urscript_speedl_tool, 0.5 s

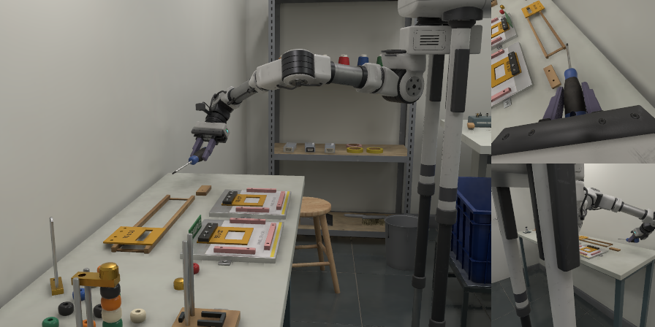R -148 337 1686, -34 67 -66, -89 0 46, 33. Base. Camera 425, 0 21 98, 100 1 0

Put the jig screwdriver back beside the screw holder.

speedl(in_tool([-0.106, 0.051, 0.038, 0.50, 0.21, -0.39]), a=5)
rq_move(255)
set_base([0.000, 0.000, 0.000])
